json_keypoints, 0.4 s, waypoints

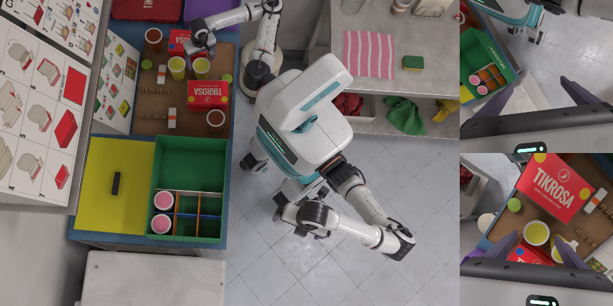R 103 -531 154, 0 0 -100, 98 -18 0, 100. L 298 273 494, 0 0 -100, -50 87 0, 128. Base. Camera 594 260 1836, -19 -22 -96, -80 60 3
{"right": {"points": [102.8, -530.9, 274.3, 43.6, -520.6, 154.3, 161.9, -541.9, 154.3]}, "left": {"points": [298.0, 273.2, 613.7, 261.0, 337.1, 493.7, 335.1, 209.0, 493.8]}, "base": [0.0, 0.0, 0.000]}

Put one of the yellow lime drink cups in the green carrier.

{"right": {"points": [103.0, -530.7, 238.8, 43.9, -520.4, 118.8, 162.1, -541.7, 118.9]}, "left": {"points": [298.0, 272.9, 614.4, 261.0, 336.9, 494.4, 335.1, 208.8, 494.5]}}
